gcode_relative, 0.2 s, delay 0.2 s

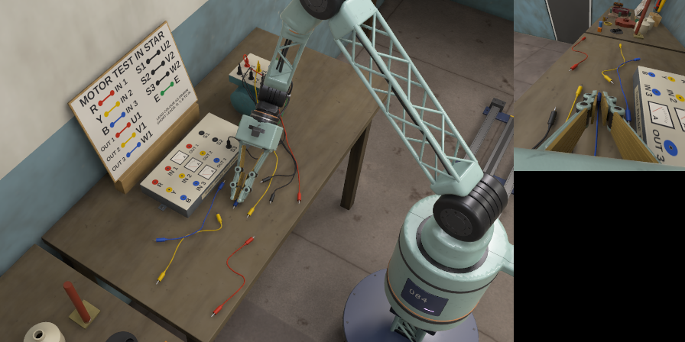R 183 -620 827, 76 11 -64, 15 -99 0, 10. Base. Camera 1029 17 2281, -51 -35 -78, -55 83 -1

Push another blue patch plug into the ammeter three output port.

G91 G1 X-3.3 Y-4.1 Z17.6 A-0.5 B1.7 C-0.1 S0.0
